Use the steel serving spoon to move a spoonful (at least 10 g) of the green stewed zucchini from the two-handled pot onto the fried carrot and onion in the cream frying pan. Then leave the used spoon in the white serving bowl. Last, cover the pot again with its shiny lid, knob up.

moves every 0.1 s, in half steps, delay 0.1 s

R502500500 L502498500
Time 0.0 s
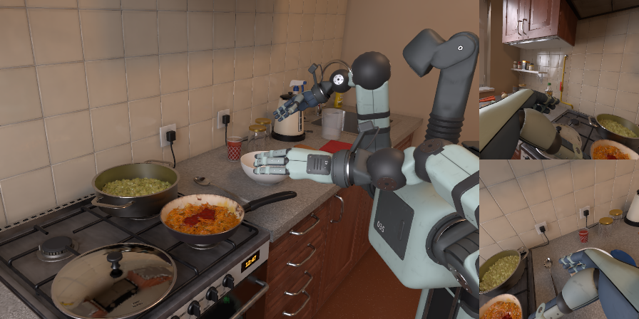C522 R532578547425553461472528592080t513490603i518589604m503590605r489590602e577533481 L521572424457547577590530532080t513510603i518411604m503411605r489410602e592563334

hold
Ri501500500r500491501
Rm501500500r500464495
Ri502500500m502500500r502446473
Rr502455456
Rr502477459
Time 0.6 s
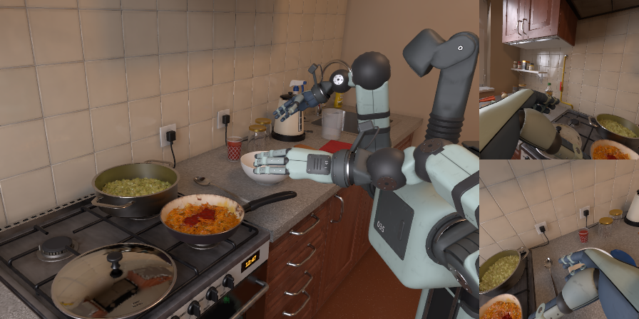C522 R532578547425553461472528592080t513490603i519589604m504590605r489556598e577533481 L521572424457547577590530532080t513510603i518411604m503411605r489410602e592563334

hold
Rr500500493
Ri500499500r500500497
R497504504498502500500t500501500m500499500
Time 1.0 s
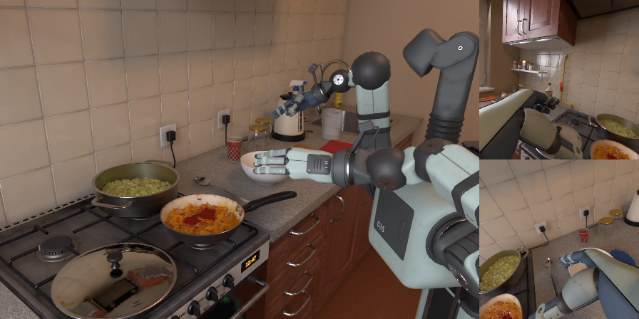C522 R532578547425553461472528592080t513489603i520589604m505590605r491533557e577533481 L521572424457547577590530532080t513510603i518411604m503411605r489410602e592563334

R491514507494502497500i500498501
R477532515489506490500t500503501i500496501m500496500
R462552522484510485500t500506502m500499500 L502500502
R451566529480512483500t500517503i500491502m500494501r500501499
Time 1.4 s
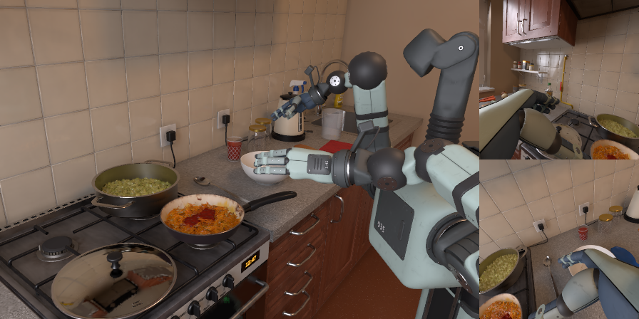C522 R529582549426554461476534591080t513491604i520585605m505587605r491533556e571535485 L521572424457547577590530532080t513510603i518411604m503411605r489410602e592563334

R446574532479514481500t500506501i500498500m500498500r500501500e446516538
R446576532479514479500t500505500i500496500m500494500e451516541
R444576532477514478500t500498498m500493499e448522547
R444574532477514480500t500502499i500495500m500490500e444530550
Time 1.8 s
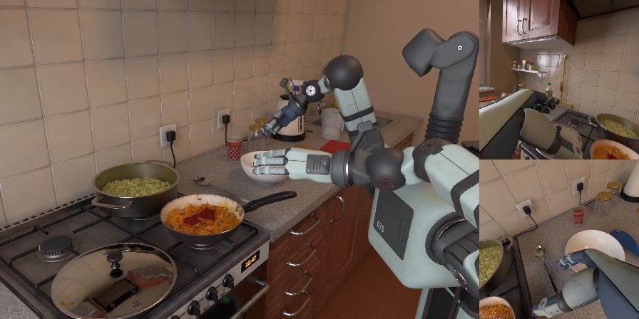C522 R519597554430558459489548587069t513501606i520581606m505584606r491534555e563537491 L521572424457547577590530532080t513510603i518411604m503411605r489410602e592563334

R444574532479514481500t500506499i500493499m500489500r500499500
R444576532479514479500t500509500i500490500m500489500
R444576532479514479500t500511500i500490500m500495500
R444576532477514480500t500511500i500490500m500495500
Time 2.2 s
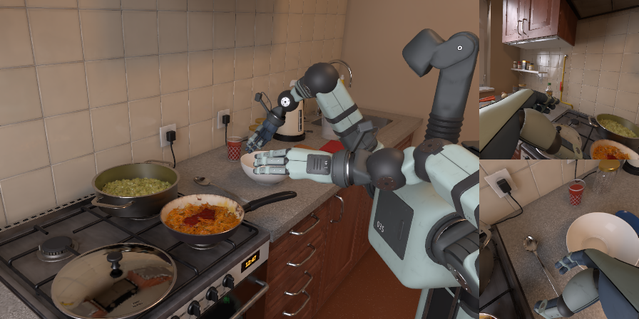C522 R506613561435561455506563577054t513505604i520573605m505572605r491534556e551544503 L521572424457547577590530532080t513510603i518411604m503411605r489410602e592563334

R444576532477516480500t500509500i500496500m500495500
R449574531479514481500t500510500i500495500m500491500
R451570529481512481500t500503500i500495500m500490500
R460554524486510486500t500503500m500495500
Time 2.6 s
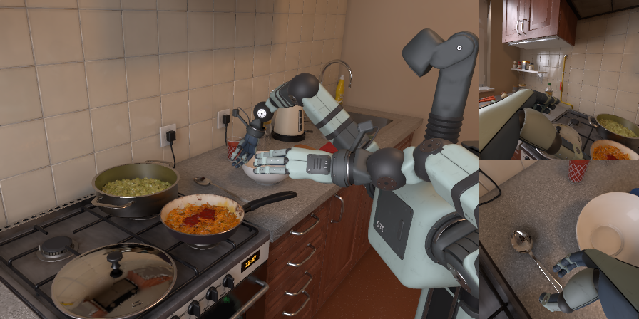C522 R494630567440562451523573564035t513517605i520565606m505565605r491533555e544554518 L521572424457547577590530532080t513510603i518411604m503411605r489410602e592563334

R473536516491508491500t500504500i500494500m500495500e487542543
R487516506495504495500i500495500m500497500
R498504500t500506499i500496499m500496499
Rt501517495i499491498m500491497r500500498
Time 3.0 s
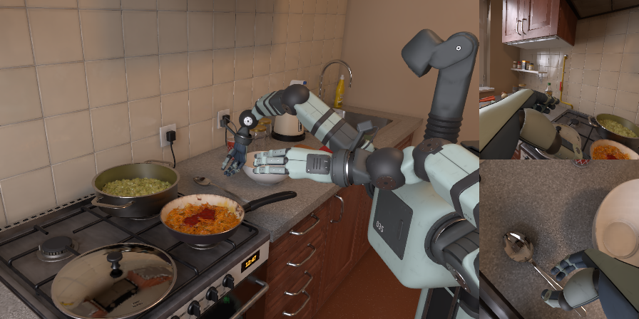C522 R488639571442563448533576556023t513521605i520558606m505557605r491533555e542562529 L521572424457547577590530532080t513510603i518411604m503411605r489410602e592563334

Rt500503499i500497499m500498499r500501500
R502498498t500497501i501501501m500501501
Ri501504501r500500501
hold
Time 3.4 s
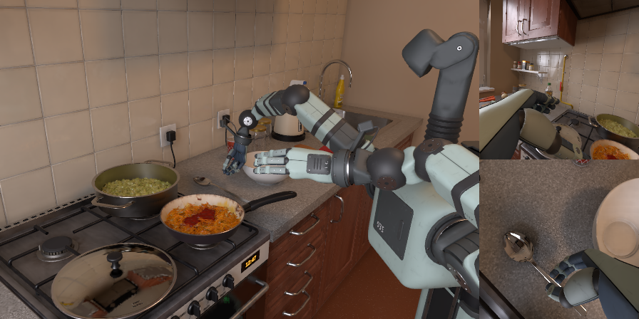C522 R488639571442563448533576556014t513527604i520554605m505554605r491534555e542562529 L521572424457547577590530532080t513510603i518411604m503411605r489410602e592563334

R503498496
hold
hold
Ri500499500
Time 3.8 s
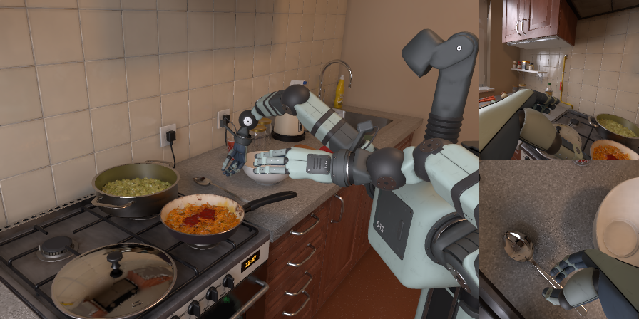C522 R488639570442563448533576556019t513523605i520556605m505555605r491534555e542562528 L521572424457547577590530532080t513510603i518411604m503411605r489410602e592563334

R498504500
R491514503t500502500i500498500m500499500
R481530505500498500500t500505499m500498499
R474542508500496500500t500509498i499497499m500496499r500500498
R472546508500494500500t500501500i500499500m500499500r501500500
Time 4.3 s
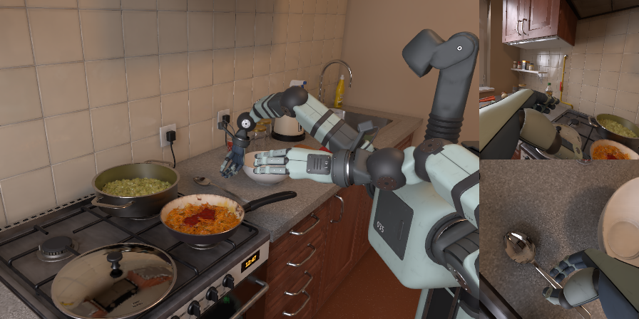C522 R486642571442563448532576556017t513525605i520554605m505555605r491534555e541565530 L521572424457547577590530532080t513510603i518411604m503411605r489410602e592563334

R477542507t500505498i500497499m500498499r500500499
R486534502t500497501i500501501m500500501r500500501
R495524495i500500501
R499516494i500501501
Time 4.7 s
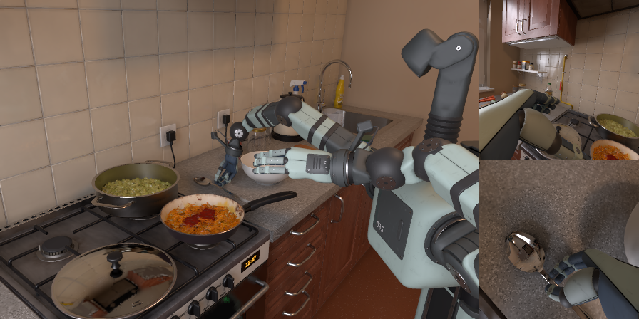C522 R480651573444563446531576557009t513530603i520552605m505552604r492534555e539573535 L521572424457547577590530532080t513510603i518411604m503411605r489410602e592563334

R501508496
R500504498500498500500
Rm500503500
hold
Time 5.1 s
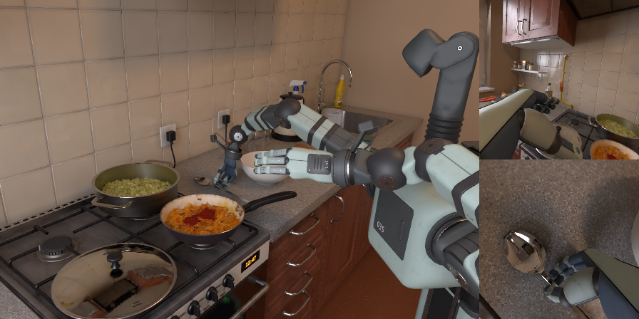C522 R480653572444563446531576557012t513527604i520553606m505550605r492534555e538574535 L521572424457547577590530532080t513510603i518411604m503411605r489410602e592563334

Rm501505501
R503502496
Rm501506502
R502502498m501507503
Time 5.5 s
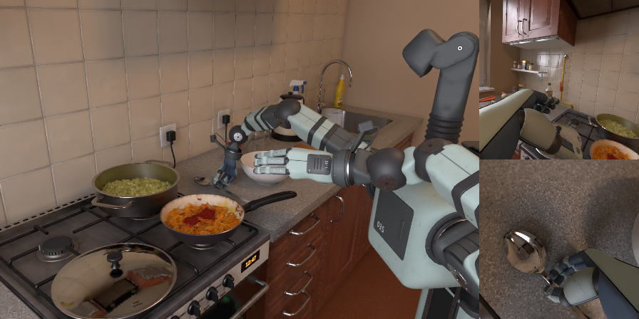C522 R480654572444563446531576557012t513527604i520553606m505550604r492534555e538574535 L521572424457547577590530532080t513510603i518411604m503411605r489410602e592563334

Rt500502500i500497499m500503502
Rt500505500i500493500m500498502
Ri500494500m500497501
R502502498t500505500i500495500m500496501
Rt500501500i500494499m500495500
Rt500500499m500495500
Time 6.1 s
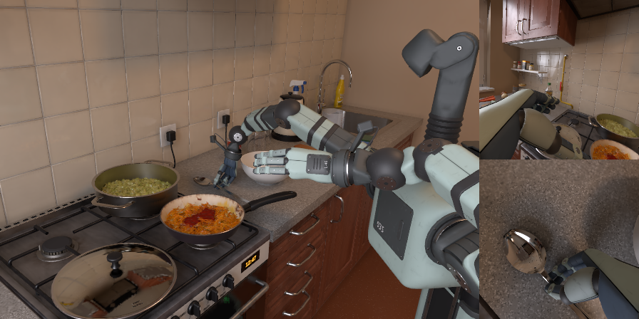C522 R480654572444563446531576557004t513530605i520547606m505547605r492534555e538574535 L521572424457547577590530532080t513510603i518411604m503411605r489410602e592563334

Rt500505498i499498499m500499499
Rt501511497i499497499m500499498r500500498
Ri499498499
R502494498497500504500i499497499m499498499r500500497
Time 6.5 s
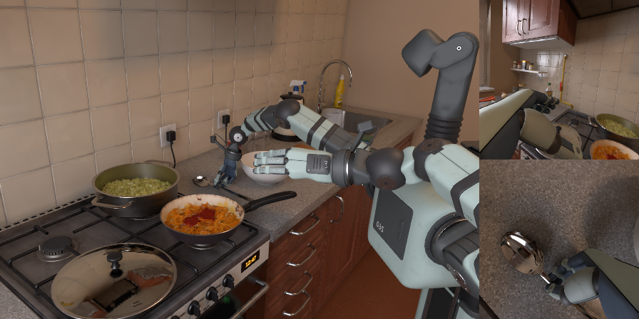C522 R480654572444563446531576557001t513531604i520545605m506544605r492534555e538574535 L521572424457547577590530532080t513510603i518411604m503411605r489410602e592563334

R504492501493500505500i499496498m499497498
R504486501486498510500t500506498i499495498m499496498r500500498
R504478501481496515500i499494498r500500498
R504464501477496519500r500500498
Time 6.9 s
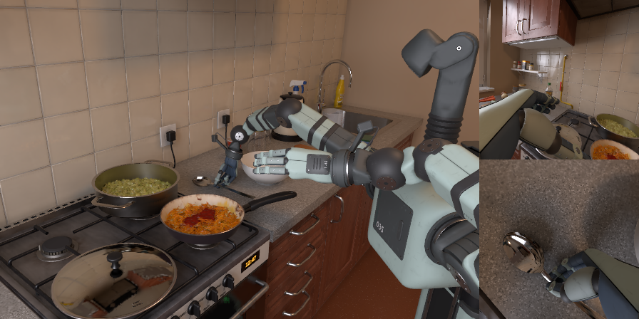C522 R480653572442558443528580553000t513533604i520546605m505545604r492534552e540574538 L521572424457547577590530532080t513510603i518411604m503411605r489410602e592563334

R502452500473496520500
R502444500473496520500r500500498
R504442501473496520500
R502446498475496518500m500498500r500501498
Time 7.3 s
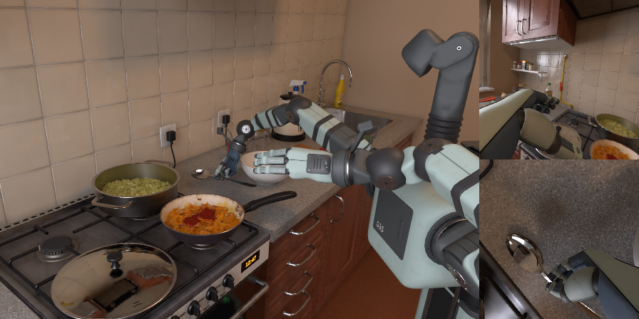C522 R480643572437538432514591538000t513533604i520545606m505544604r492534550e550575549 L521572424457547577590530532080t513510603i518411604m503411605r489410602e592563334

R503452496477496517500
R502462498484498514500
R502474498491498509500
Rr500501499
